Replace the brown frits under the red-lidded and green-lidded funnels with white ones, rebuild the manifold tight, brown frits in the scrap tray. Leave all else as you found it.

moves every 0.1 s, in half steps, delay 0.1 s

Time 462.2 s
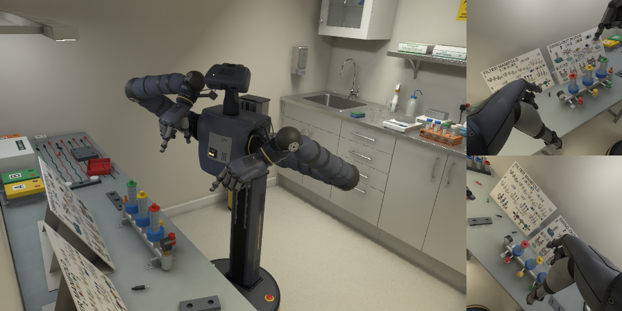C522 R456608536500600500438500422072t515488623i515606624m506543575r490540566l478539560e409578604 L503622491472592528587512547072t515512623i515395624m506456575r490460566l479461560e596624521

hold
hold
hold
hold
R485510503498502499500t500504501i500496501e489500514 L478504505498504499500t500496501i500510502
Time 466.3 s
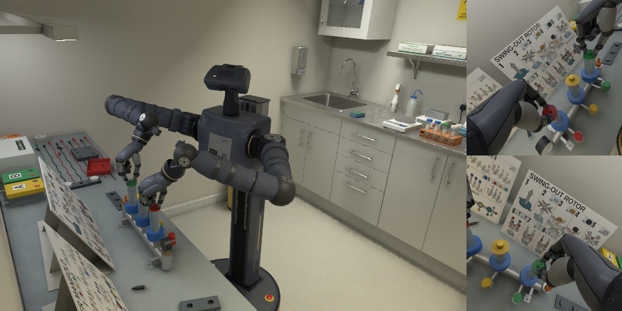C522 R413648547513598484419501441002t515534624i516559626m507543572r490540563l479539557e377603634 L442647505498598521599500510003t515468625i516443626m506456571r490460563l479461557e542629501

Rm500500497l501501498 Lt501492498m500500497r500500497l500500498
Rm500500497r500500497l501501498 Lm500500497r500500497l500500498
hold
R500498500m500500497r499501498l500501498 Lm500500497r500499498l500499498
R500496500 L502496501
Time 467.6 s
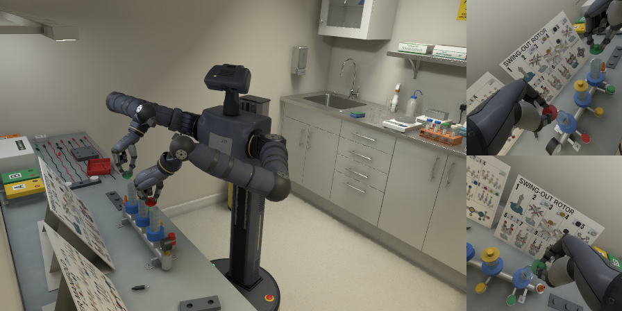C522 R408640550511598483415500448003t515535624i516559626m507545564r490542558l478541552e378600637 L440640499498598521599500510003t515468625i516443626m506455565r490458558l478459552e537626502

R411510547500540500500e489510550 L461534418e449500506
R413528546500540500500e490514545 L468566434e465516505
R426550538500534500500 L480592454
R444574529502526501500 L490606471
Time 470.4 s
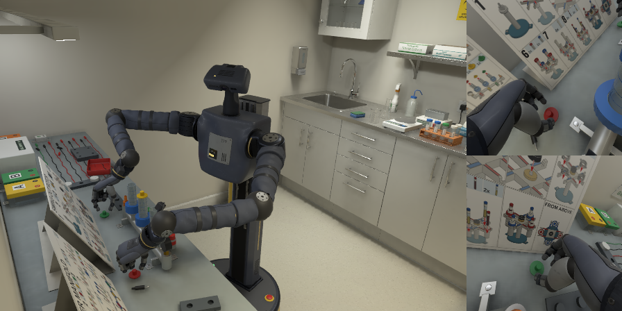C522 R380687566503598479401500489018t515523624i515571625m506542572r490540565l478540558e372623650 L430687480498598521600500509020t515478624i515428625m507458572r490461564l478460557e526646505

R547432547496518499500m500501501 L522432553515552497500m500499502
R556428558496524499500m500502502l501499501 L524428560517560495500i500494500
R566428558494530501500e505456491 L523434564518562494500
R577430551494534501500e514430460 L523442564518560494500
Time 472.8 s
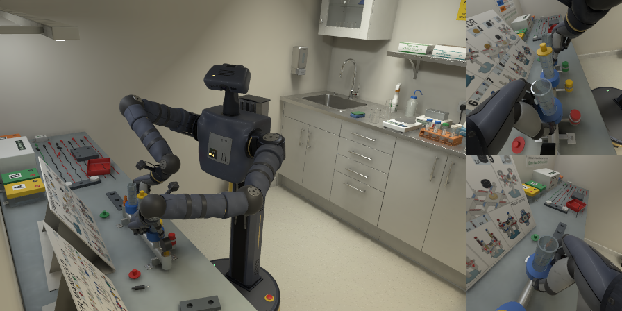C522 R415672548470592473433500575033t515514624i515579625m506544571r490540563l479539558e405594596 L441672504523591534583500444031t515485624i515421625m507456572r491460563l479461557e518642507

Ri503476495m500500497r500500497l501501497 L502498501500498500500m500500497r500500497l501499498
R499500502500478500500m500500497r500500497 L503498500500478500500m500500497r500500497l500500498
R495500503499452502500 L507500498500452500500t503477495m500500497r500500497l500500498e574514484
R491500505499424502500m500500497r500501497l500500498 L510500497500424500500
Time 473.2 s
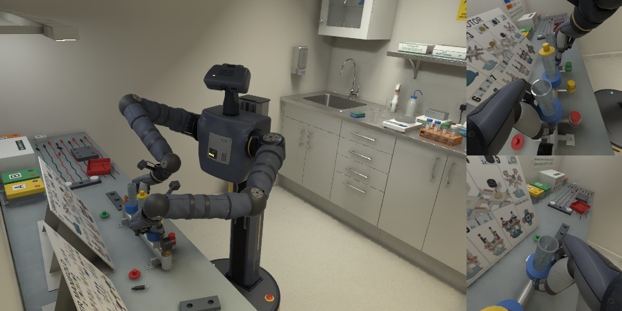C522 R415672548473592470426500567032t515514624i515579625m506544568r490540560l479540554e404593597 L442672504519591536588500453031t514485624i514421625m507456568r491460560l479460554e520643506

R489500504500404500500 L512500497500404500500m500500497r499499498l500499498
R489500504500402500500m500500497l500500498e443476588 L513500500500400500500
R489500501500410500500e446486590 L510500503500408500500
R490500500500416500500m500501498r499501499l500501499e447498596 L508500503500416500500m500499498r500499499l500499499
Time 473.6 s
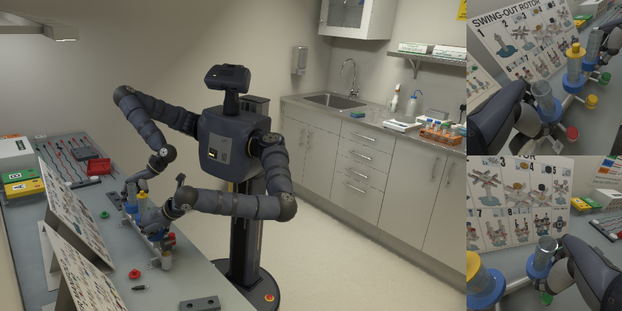C522 R414672549498591459400500506032t515514624i515579625m506544564r491541557l479540552e394588612 L443672504493592540598500519031t515484624i514421625m507456564r490460557l479459552e544645504

R491500498500416500500e449508600 L506500505502418501500e542506505
R492500497500416500500e454514599 L508500506500416500500e517524508
R494500495500416500500r500501499l500501499e464516591 L505500507501414498500r500498499
R494500495500414500500e480506573 L504500508502412501500
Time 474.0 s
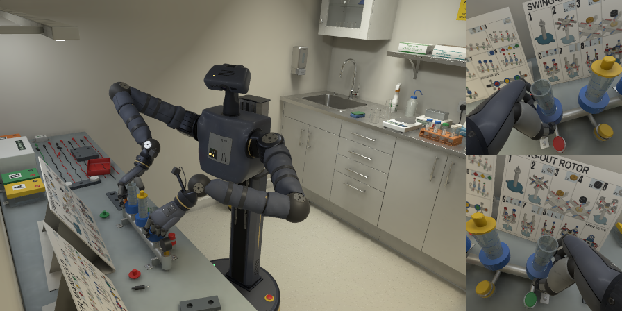C522 R413672548522591466415500447032t515515624i515579625m506545563r490542557l478541551e384589633 L444672505471592528569500572031t514485624i514421625m507455563r490459556l478458551e555646505

R497502495500412500500e502480542 L502500507500412500500
R497500495500430500500e516468512 L501500506500430500500
R498500496498454499500t502522496e519470492 L500500503500452500500
R501500496498470499500e512484489 L499500502501466498500
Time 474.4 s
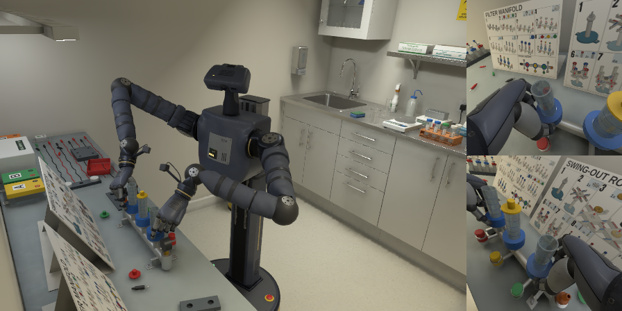C522 R412672548536592483457500410032t515516624i515580625m506545563r490543556l478542551e383586643 L444672505459591508521501598032t513486624i514422625m507455563r490457556l478458551e546649505

R501500498500482500500e505496491 L499500502500480497500i503522496
R501500498
L498500499
hold
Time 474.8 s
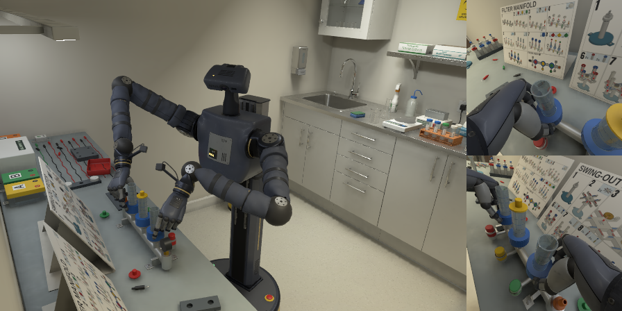C522 R412672548538591486467499406032t515516624i515580625m506545563r490543556l478542551e384584642 L444672506459591503509501600032t513486624i514422625m507455563r490457556l478458551e541649505

Rt501518497i502479496 Lt503480497i503518497
Rt500507499i500492499e497504500 L498500499501498498500t501492499i501507499
Rt500499500i500501500e495508503 Lt500501500i500499500
Rt501498500i501502500e492512507 Lt500502500i499498500
R502500501501502498500t501497500i501503500e488516508 L498500499500502500500t501503500i500497500
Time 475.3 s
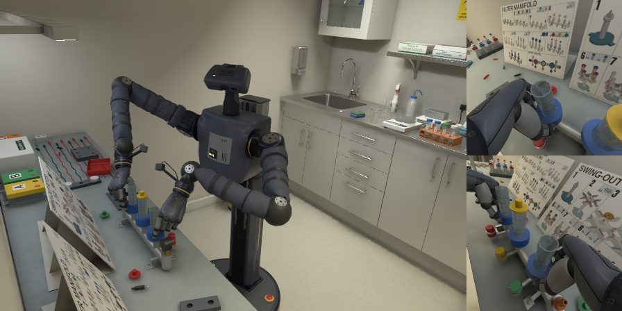C522 R412672547538591486467500406034t515514624i514581625m506545563r490543556l478542551e384585642 L444672506459591503509500600034t513487624i514421625m507455563r490457556l478458551e541649505

R503502502501516498500t500496500i500503500e479532517 L500500497500518500500t501503500i500496500
R502502504500532500500t500493500i500506500m500499505r500498503l500499501e470554525 L501502496500534500500t502506500i501494500m500501505r500502503l500501503
R502500504500542500500t500495500i500504500m500498507r500498506l501498505e469564519 L501502496500542500500t501504500m500501506r500502506
R502498504500558500500i500501500m500498507r500498506l500499504 L499500494500556500500t501502500m500500506r500501504l501503504
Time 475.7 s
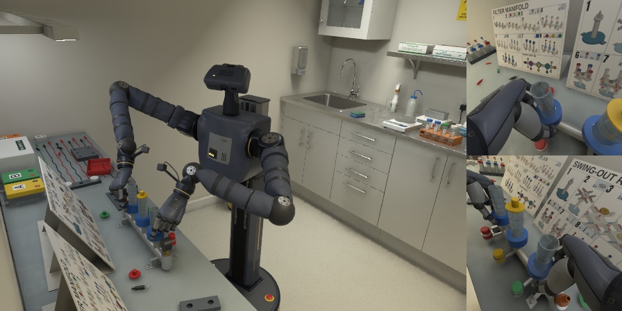C522 R413673548537591483456500410041t515509624i515586625m506545564r490542557l478541551e379592645 L444672505460591509521500598040t514491624i514416625m507456564r490458557l478459552e545649504

R503498505500576500500m500500506r500500503l500499503 L496500492501574498500i501499500m500500506r500500503l501501504
R508498503499584502500r500500502l501498503 L496500492501584498500m500500505r500500502l500501504e537476499
R510500503499586502500i500499500m500501503r500500502 L496498492502584501500r500500502l500500503
R510502503500584500500r500500502l501499502e538482395 L495498491500584503500m500500502r500500502
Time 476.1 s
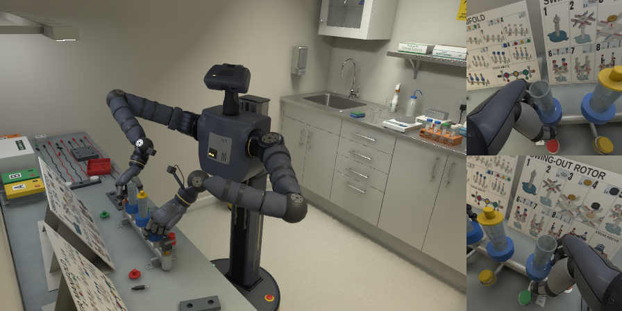C522 R413672548523591466418500443044t515506624i515587625m506543573r490540562l478539556e378599639 L444672505471592527566499575044t515494624i515413625m507456572r490459562l479461557e554645504

R509502502503584500500r500500502 L491498493500584503500r500500502l500500501
R508502499503586500500r500500502l500501501 L490498497499586502500r500500502
R510502500503588500500e564492397 L490500500500588500500r500500502
R510502500503590500500l500501501e569496404 L489500501500592500500
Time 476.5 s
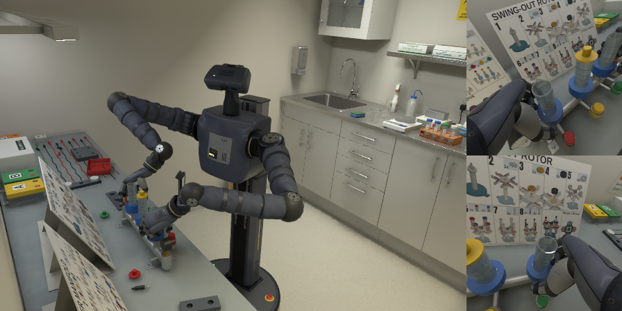C522 R414672548499591458400500503044t515506624i515587625m506544574r490540565l479538558e386597617 L443672504491591540598500522044t515494624i515413625m507456574r490459565l478461559e548645504

R511500496502594501500t500501500i500499500 L489500504500594500500t500498500i500501500
R508502496500582500500t500505500i500495500l500500501 L491498505499582502500t500494500i500505500
R505502497501560498500i500495500e534514458 L492498504499562502500i500505500
R503500500501536498500t500505500i500495500 L498498503500536500500t500495500i500505500
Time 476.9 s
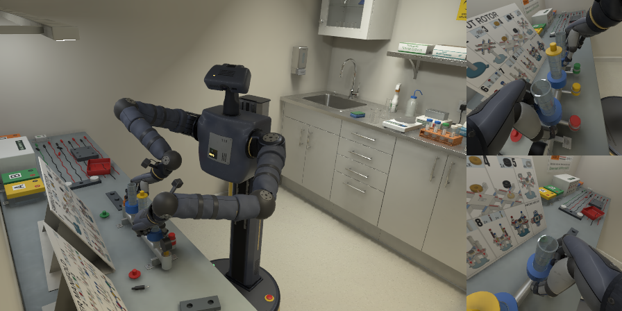C522 R415672548474591468422500563042t515508624i515585625m506544574r490540566l479539559e398599600 L442672504517591537591500458041t515491624i515415625m507456574r490459566l478461559e525643505

Rt499504500i500495500e512496492 L502500501500514500500t500496500i500505500
Rt499499500i500499500 Lt500499500i500501500
R503498500500500500500t500505500i501495500m500500499l500500499 Lt501494500i501508500m500500498r500500499l501500499
R500500500t501512499i501489499m500500497r500500497l500500498 L500500500498500499500t501488499i501515498m500500497r500500497l501499497
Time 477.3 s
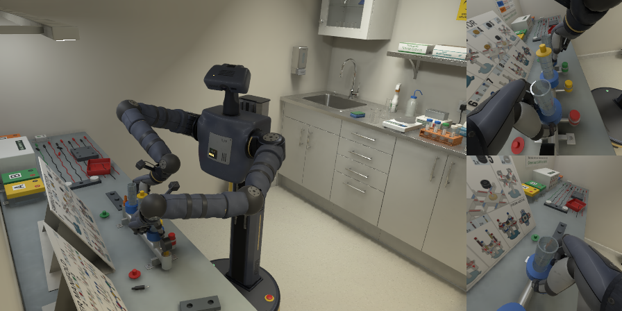C522 R415672548470591473434500575036t515511624i515580625m506544574r490540566l479539560e401599597 L442672504522591534583501444034t515487624i515418625m507456574r490459566l478461559e518642506

R500500500t501517498i501483497l501500497 Lt501484498i501518497m500500497
R499500502500484500500m500500497r500500497l501501497 L503500500500484500500i502517498m500500497r500500497l501500497
R496500502500458500500t501519498i502482497m500500497r500500497 L505500497500458500500t501482498i502518498m500500497r500500497l500500498
R493498505499428502500m500500497r500500497l501501498 L509500495498428499500m500500497l500500498
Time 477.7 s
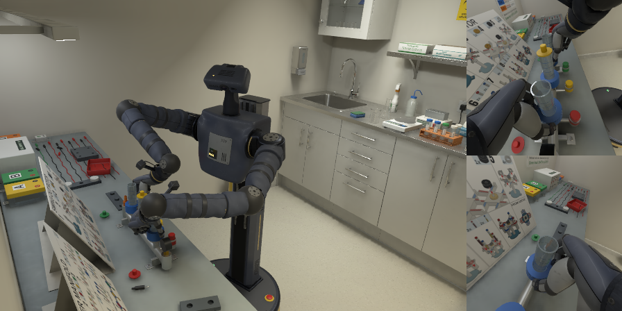C522 R415672548471591472431500572033t515513624i514578625m506544571r490540563l479539557e401598598 L441672504521591535585500447032t515486624i515421625m507456571r490459563l479460556e520642506

R491498505499404502500m500500497r500500497l500500498 L512502497500404500500m500500497r500500497l500500498e631516486
R489500504500400500500m500500497r500500497l500500498 L513502500499398502500
R489500501500408500500e445486595 L512502502500406500500i501519497m500500497r499499497l500499498
R490500500500414500500t500516498i502483498m500500497r500501498l500501498e450492598 L509502502502412501500
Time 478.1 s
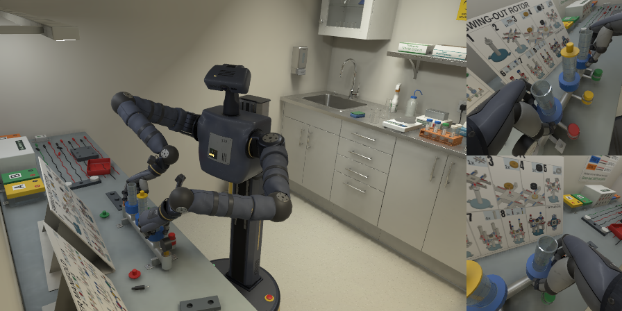C522 R414672549493591460401500517032t515514625i515578625m506544567r490540559l479540554e391594612 L443672504498592540600500507031t515485624i515420626m507456567r491459559l479460553e543645503

R491500498500414500500i502484498m500500497 L509502505502416501500t502483497m500500497e547514509
R492500497500414500500t500515498 L508502506500414500500t502483497i502517497m500499498r500499498l500499499e518530509
R492500494500414500500t500514498m500501498r499501499l500501499 L505502507500412500500e493524505
R494500495500416500500i502484498 L505502507500414500500
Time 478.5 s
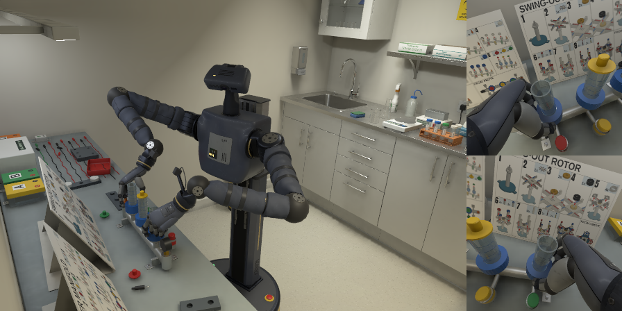C522 R413672548519591464411500454032t515514625i515579625m506544564r490541557l479541552e381594634 L444672504474592530576500565032t515485624i515421625m507456564r490458557l478459552e554647505

R495502493500418500500i502483497r500501499 L504502508500418500500
R497500495500430500500 L502500507500430500500
R498500496500448500500t500512499i502484498r500501499e503492510 L499500504500446500500t502484498i501515498r500499500
R501500496500470500500t500505500i501493500e496510502 L499500502500468500500t501493500i500506500
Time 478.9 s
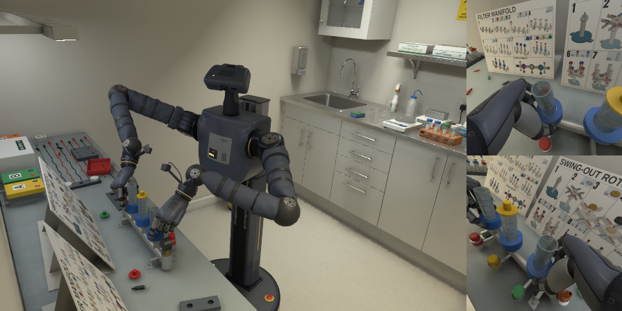C522 R412672548535592480451500413032t516515624i515580625m506545562r490542556l478542551e379594646 L444672505461591511527500596033t514486624i516421625m507455563r490458556l478458551e546650505

Rt500499500i500501500r500499500 Lt501500500i500499500r500501500
R503502502501514498500t500498500i500502500e487530507 L498502499500514497500t500501500i500498500r500501500
R505502504501540498500t500497500i500502500e478552511 L499502494500540497500t501502500i500497500
R503502505501560498500t500496500i500503500e481556498 L498502493500560497500t501503500i501496500
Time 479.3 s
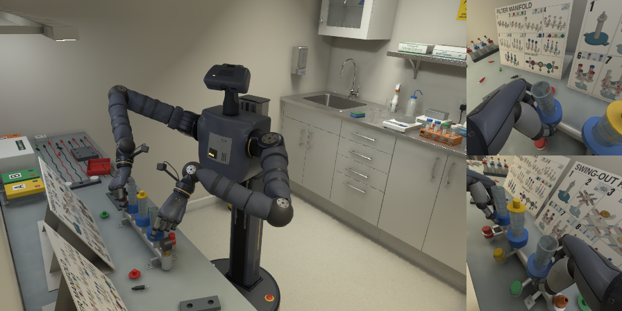C522 R412672548537592484460500408035t515514625i515583625m506545562r490541556l478542551e377597647 L444672505460591507517500598036t514488624i515419625m507455563r490458556l478458551e543650505

R503500505500578500500t500494500i500504500m500499504r500499502l500499503e492542465 L496502492501578498500t500505500i500495500m500501504r500500503l500501501e558476498
R508498503499590502500i500504500m500498507r500499506 L496500492503588500500t500504500m500500506r500501504l501502505e545472498
R510496500499590502500i500501500m500499509r500499505l501497504 L496498489502588501500t500502500m500500506r500501507l500501504e520480498
R510500500500586500500l501498503 L493498489500586503500m500500506l500501502
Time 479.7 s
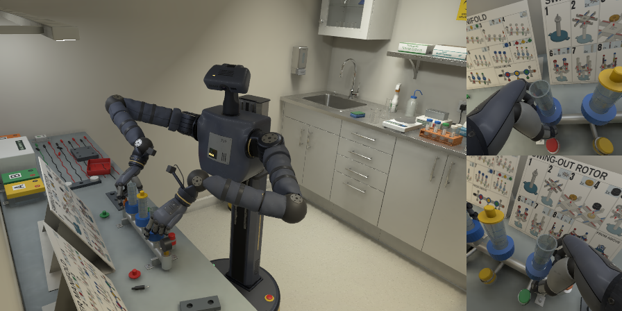C522 R413672549524591467418500443042t515508625i515587626m506544566r490540559l478541553e375605641 L444672505471592527565499576043t515493624i516414626m507456567r490459559l478460553e553646505

R509502502500584500500m500500504r500500502l501499503e543486388 L491498493500586503500m500501505r500500504l500500502
R509502502500588500500r500500502l500500502e555484385 L488496498502588501500
R510502500503590500500m500500502r500500502l500500502e560490392 L489498501500590500500r500500502
R512502497503592500500r500500502l500500502e578470398 L490500500499592502500l500500502
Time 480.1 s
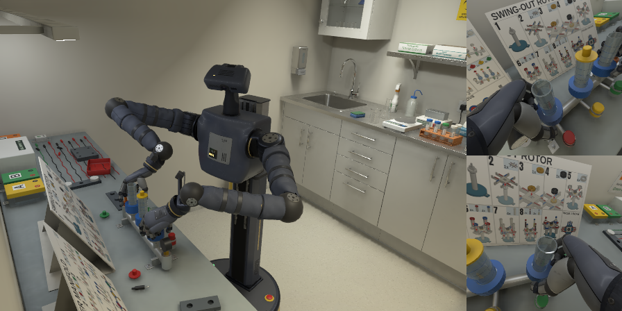C522 R413672549499591458400500503043t515507625i515587626m506543573r490540563l479539557e384603618 L443672504492591540598499522043t515493624i515414626m507457573r490459565l478460557e547645504

R511502496503594500500r500500502e582466412 L489500501499594502500l501501503
R509498495502582501500t500508500i501491500e562490434 L492498504500582500500t500491500i499505500
R505498497500560500500t500502500i501497500e539504457 L493498505500560500500t500490500
R503500500500534500500t500508500i501492500m500500498r500501499l500501499 L496498502500536500500t500496500i500505500
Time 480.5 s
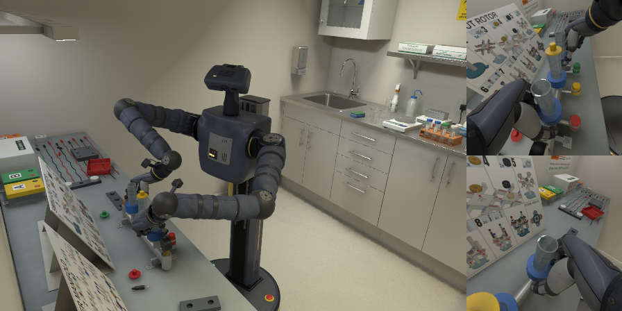C522 R415672548474591468423500563040t515509625i515584626m506543574r490540566l479539559e398599600 L442672504518591537590500457040t515491624i515415626m507457574r490460566l479461559e524643505

R502500501500514500500t500503500i500501500m500501500r500500501l500500501e512496492 Lt500502500i500505500
Rt500499500i500499500m500500501r500500501l500500501 Lt500498500i501504500
Rt500505499i500493499m500500499r499500500l501500500 Lt500491499i501510499m500500498r500500498l500499498
Rt501513498i501486498m500500497r500500497l501500497 Lt501484498i502517498m500500497r500500497l500500497
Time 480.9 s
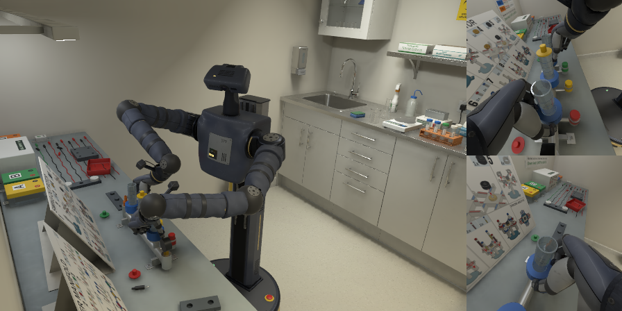C522 R415672548469591473434500575036t515511625i516581626m506544574r490540566l479539560e402599597 L442672504523591534583500444035t515487624i514419626m507457574r490460566l479461560e518642506

Rt501517498i501483498m500500497 Lt501485498i502518498m500500497l501500497
R499500502501480498500t501517498m500500497r500500497l501500497 L503500500500482500500t501483497i502519497m500500497r500500497l501500497
R496500502501454498500t501519497i501482497m500500497r500500497l501500497 L507500498499454502500i502519497m500500497r500500497
R493500505500426500500m500500497r500500497 L510500497499424502500t502482497m500500497r500500497l500500498
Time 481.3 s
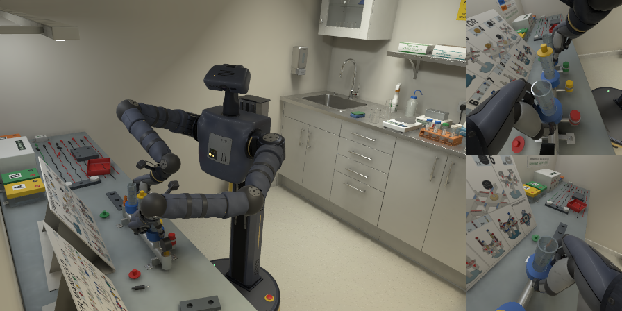C522 R415672548471591472430500571033t515513624i515578625m506544571r490540563l479539557e401598598 L441672504522591535585500448032t515485624i515420625m507457570r490460563l479461556e520642506

R491500505500404500500m500500497r500500497l500500498 L512500497500402500500m500500497r500500497l500500498
R489500504500400500500t501518498m500500497r500500497l500500498 L513500500500400500500
R490500503498408499500e444486596 L510500503500408500500m500500497r500499497l500499498
R490500500498414499500m500500497r500501498l500501498 L509500505502414501500
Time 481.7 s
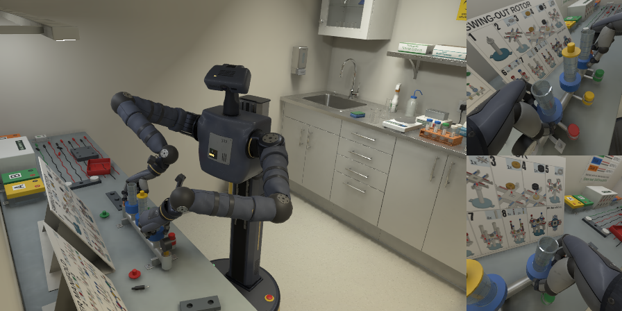C522 R414672548494592460401500515033t515513624i514578625m506544567r491540559l479539554e390594613 L443672504497592540600499509031t515485624i515420625m507457566r491460559l479461553e543646504

R491500498500414500500t500517498i503483498 L509502505500414503500e545510508
R492500497500414500500t500516498i503484498m500501498r499501499 L508502506500414500500m500499498r499499499l500499499e517526508
R492500497500414500500t499515498i502484498r499501499l500501499 L505500507500414500500e491526505
R494502495501416498500t500515498i502482497m500501499 L502500507502414501500e469518501
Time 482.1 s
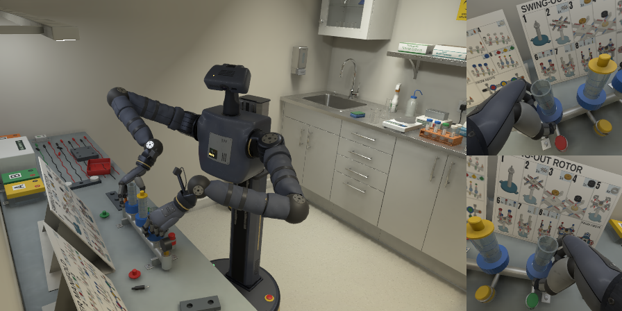C522 R413672548519592464412500453033t515514624i515579626m506544564r490541557l479540552e380595635 L444672504473592530575500567031t515485624i515420625m507456564r490459557l479459552e554647505

R495502493501418498500t500516498i502481497r500502499 L502500507502416501500m500499500r500499499l500499499
R497500495500432497500e503490522 L501500506500430500500
R497500495500450497500t500512499i501484498l500501500e500498510 L500500503498448499500t502486498i501514498
R498500496498472499500t500504500i500494500r500499500 L500500500498470499500t501495500i501505500
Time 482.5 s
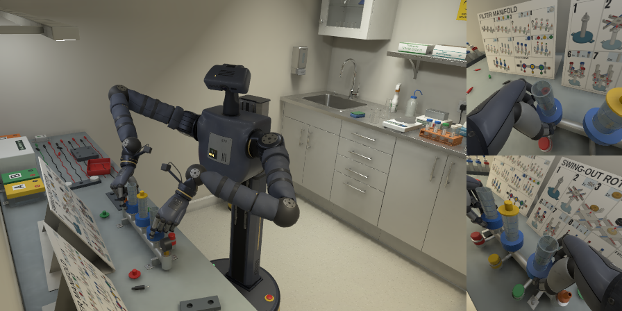C522 R412672548535592481453500412033t515515624i516580626m506545563r490542556l478541551e378594646 L444672505460591510526500597033t514486624i515421625m507455563r490458556l478458551e546651505

R500500500500492500500t500499500i500501500l500499500e493516505 Lt501500500i500499500m500501500r500501501l500501501
R503502502503518500500t500498500i500502500l500499500e485534509 L500500497501516498500t500501500i500497500
R503502505501542498500t500497500i500503500e482548506 L497502495501542498500t501502500i500496500
R503502505501564498500t500496500i500503500e483552492 L496502492501562498500t500503500i500496500
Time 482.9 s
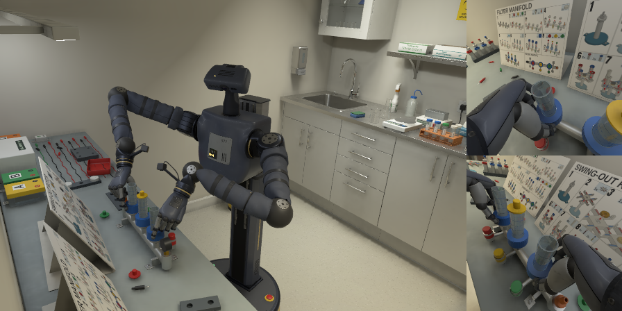C522 R412672548537592484460500409036t515514625i515583626m506545563r490541556l478541551e377598648 L444672505460591507518500598036t514488624i514419625m507456563r490458557l478459551e543651505

R505500504500580500500t500494500i500504500m500499505r500500503l501499503 L498502493500580497500t500505500i500495500m500501504r500500503l501501503e555476498
R508498503499590502500m500499506r500499504 L497500490500590500500t500504500m500500506r500501504
R509498502499590502500i500501500m500500506r500499507l501499506 L496498489502588501500t501502500m500499507
R510500500500586500500i500499500m500500506 L495498491502586501500m500500506r500501505l501502503
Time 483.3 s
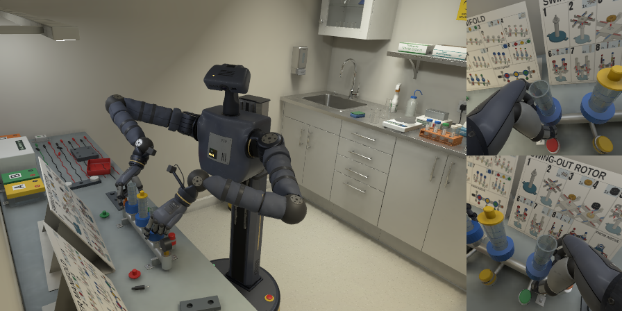C522 R413672549523591467417501444043t515508625i515587626m506544567r490541559l479540553e375605640 L444672505471592527567500575043t514493624i514414625m507456567r490459559l478460554e553647505

R509502502500584500500m500499505r500500504e545486385 L489498494502586501500m500501505l501502503
R509502502502588501500l500500502e555486385 L488498496500586503500r500500504
R510502497503590500500m500500502r500500502l500500502e563490392 L490500500499590502500l500500502
R512502497503592500500e580466400 L492500501500592500500
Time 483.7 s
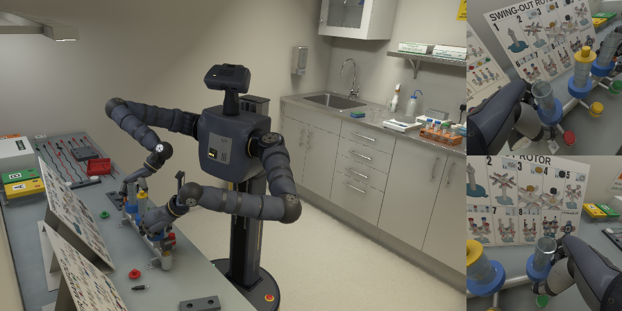C522 R413672549498591458400500504043t515507625i515587626m506543573r490540565l479539558e384603617 L443672504492591540598499520043t515493624i514413625m507457573r490460564l479462557e546647504

R511500496503594500500e580468413 L488498503500594500500t500498500i501502500r500500501l500499502
R508498496502580501500t500509500i500492500e558494436 L491498505499580502500t500494500i501505500
R505500497501558498500t500502500i500499500e537504460 L495500503499558502500
R501500498500532500500t500499500 L497500500500532500500t500495500i500505500
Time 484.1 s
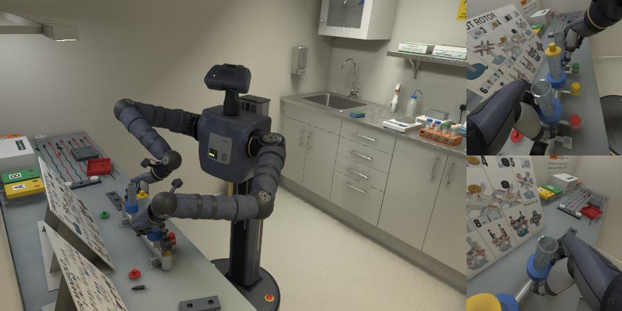C522 R415672548474591469423500564041t515509625i515584626m506544574r490540566l479539559e398599600 L442672504518591537590500456040t515491624i515416625m507457574r490460566l479461559e524644505

R502498501500512500500t500503500i500496500 L499498502498512499500t500496500i500501500
R502500501t500503500i500497500 L502500501498502499500
Ri500497500 Li500504500
Ri500498500 Lt501492499i501512499m500500498r500499498l500500498
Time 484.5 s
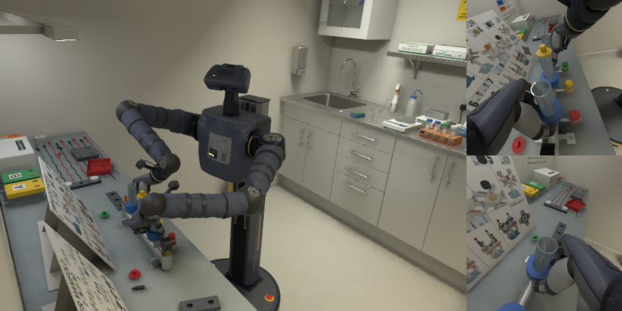C522 R415672548470591473434500575036t515511625i515581626m506544574r490540566l479539559e401599597 L442672504523591533583500444034t515487624i515418625m507457574r490460566l479461560e518642507

R499500502500480500500t501508499i501491499m500500498r500500498l500500499 L503500500500482500500t501485499i502518498m500500497r500500497
R496500505500454500500t501515498i501485497m500500497r500500497l501500497 L507500498500454500500t501484498i502518497m500500497r500500497l501500497
R493498505500426500500t501517498i502483497m500500497r500500497e466470552 L511500496500424500500t501482497i501518497m500500497r500500497
R491498505500404500500t501519497i502482497m500500497r500500497l501501497 L512500497500402500500i501519497m500500497r500500497l501499497
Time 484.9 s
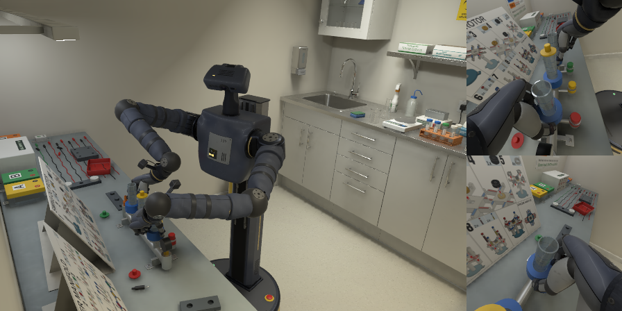C522 R415672548475592469423500563034t515512624i515578625m506544572r490540564l479539558e399598600 L442672504518591536590500457032t515485624i516420625m507457571r490460563l479461557e524644505

R489498504499400502500m500500497r500500497 L513500500499400502500t502483497m500500497r500500497
R490498503499408502500m500500497r500500497l500500498 L512500502499408502500t502483498m500500497r500500497l500500498
R490498500500414500500m500500497r500500497l500500498 L510500503502412501500m500500497r500500497l500500498
R491498498500416500500e451504607 L509502505502414501500e545512508
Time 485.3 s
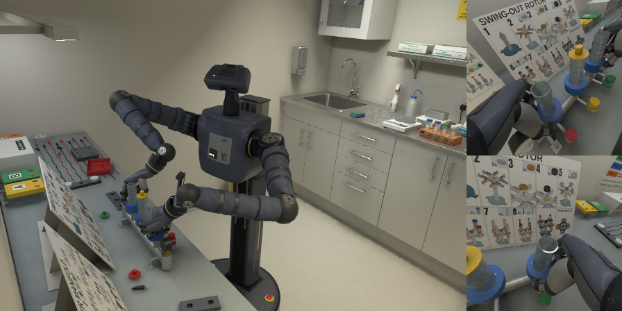C522 R414672549501591459400500499033t516513624i515579625m506544569r490540561l479540555e387594618 L443672504491592539597499525032t515485624i515420625m507457567r491460560l479460554e548647504

R491498498500414500500t500518497m500500497r500501497l500501498e460510606 L508502506500414500500m500499498r499499498l500499498e518526509
R492498497500414500500e467516599 L507502508500414500500
R494498495500416500500t500517498m500500497l500501498e481510579 L505502507500414500500
R494500495501418498500m500501498r499501499e497490552 L504500508500416500500m500499498r500499499l500499499
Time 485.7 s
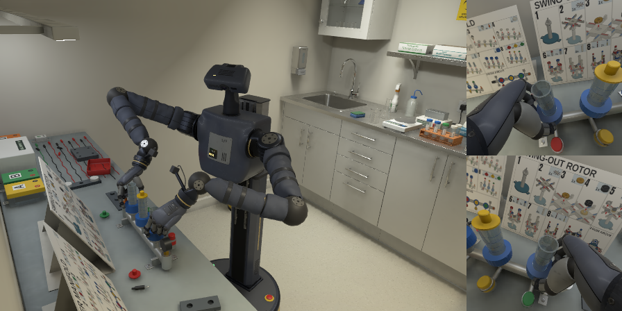C522 R413672548524592468421500439033t515514624i515579625m506544565r491541557l479541552e379596639 L444672505469592525563500578032t515486624i515421625m507456564r490459557l479459552e553649505

R497498495500432497500e502490527 L502500507500430500500
R497498495498450499500t499512498i501484498e497502513 L500500503500450500500t501485498i501514498
R498498496498472499500t500505500i501494500e494510508 L499500502500470500500t501494500i501505500m500500501
Rt501500500i500501500m500499501r501499500e493516505 Lt501500500i500499500m500501501r500501501l500501501
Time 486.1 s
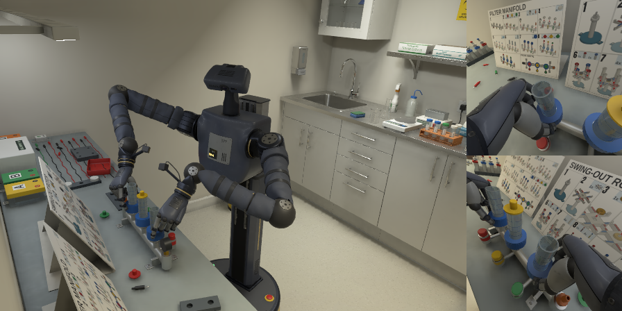C522 R412672548537592484460500408033t515515624i515580625m506545563r490542556l478541551e378595647 L444672505459591507518500598033t514487624i515421625m507455562r490458556l478458551e543652505

R502500501501518498500t500498500i500502500e488530508 L500502497500518497500t501501500i500498500
R503500505501542498500t500497500i500503500e485544506 L499502494500542497500t501502500i500497500
R503500505500564500500t500496500i500503500e485552490 L498502493501562498500t500503500i500496500
R505500507500580500500t500494500i500505500m500500504r499500503l500500503 L496502492501580498500t499505500i500495500m500501505r500500503l501500502
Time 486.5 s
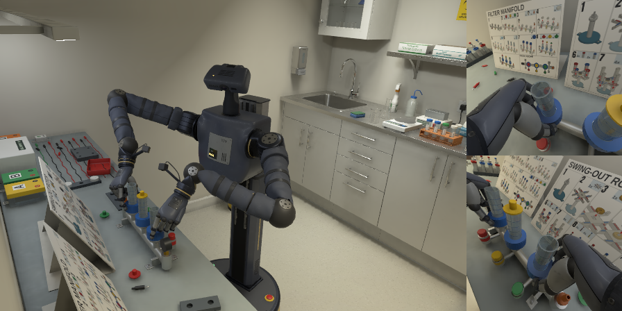C522 R412672548536591480451500413036t515513624i515584625m506544564r491541556l478541551e376601648 L444672505461591511527500596037t515489624i515419625m507456563r490459557l478459552e546651505

R506500505500590500500i500503500m500500506r500499504l500499503 L495500491500590500500t500504500m500501507r500501504l501502503e542476498
R509500502500590500500i500501500m500500506r500500507l500499504 L495498491500590503500t500502500m500501507l501501505
R510500500502588501500i500499500m500500506r500500505l500498504 L495498491500588503500m500500505r500500505
R510502500502590501500r499500502l500500503e549484378 L491498493502588501500m500499504l500500503
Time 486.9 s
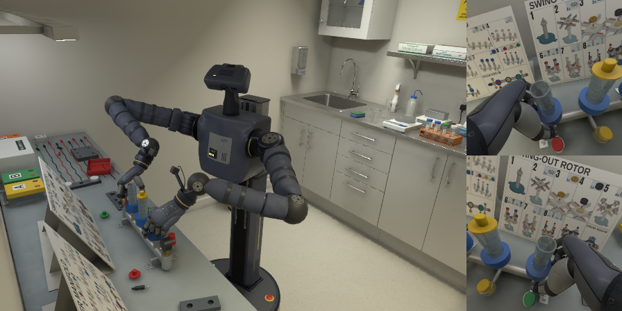C522 R413672549518591463409500458044t515507624i515588625m506544570r491540561l478540554e376605635 L444672505475592531578499563043t515493625i515414625m507457570r490460561l479461555e553647505

R510502500502592501500r499500502l500500502e560484379 L488498496502592501500r500499503
R511502499503594500500m500500501r500500502l500500502e574472388 L488498498500594500500r500500502l500500502
R511502499503594500500e581464401 L489498501499594502500
R510500497502592501500t500503500i500497500r500500501l501499502e574482416 L489498504499592502500t500498500i500504500
